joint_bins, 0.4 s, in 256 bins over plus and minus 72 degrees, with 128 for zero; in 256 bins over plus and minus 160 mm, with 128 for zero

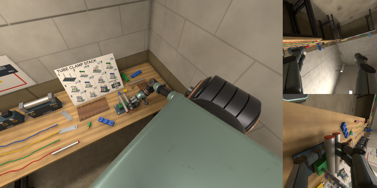R joints 5 31 59 86 -72 -106, 460 -331 58, 29 71 -64, 21 61 77, 19, tips 0 -18 145, 12 18 146, -12 18 146. L joints -42 21 104 -74 -51 5, 303 501 133, 63 72 -29, -65 69 30, 126, tips 0 75 145, 12 -74 147, -12 -74 147. Torso joints 932. Base. Head -47 54. Camera 101 -54 824, 40 -43 -81, -73 -68 0

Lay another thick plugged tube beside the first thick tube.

129 127 126 128 128 127 8 128 128 128 128 128 128 128 128 128 128 128 128 128 128 128 255 128 128 128 128 128 128 128 128 128 128 128 128 128 128 128
